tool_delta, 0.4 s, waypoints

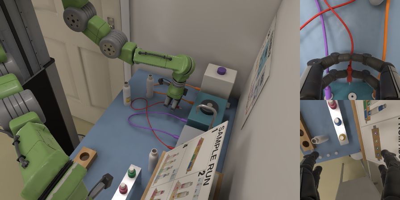R -116 590 158, 6 100 1, 80 -4 -60, 126, tips 18 -74 147, 18 74 147, -18 74 147, -18 -74 147. L 132 813 762, -9 100 3, 44 1 90, 0, tips 19 8 132, 18 -5 131, -18 -11 129, -18 10 129. Base. Camera 867, 2 71 70, 100 -3 0

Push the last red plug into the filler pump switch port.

R500500500i500500500m500500500r500500500 L464507506499499497500t500480482i500529473m500527479r500473479 B500500500
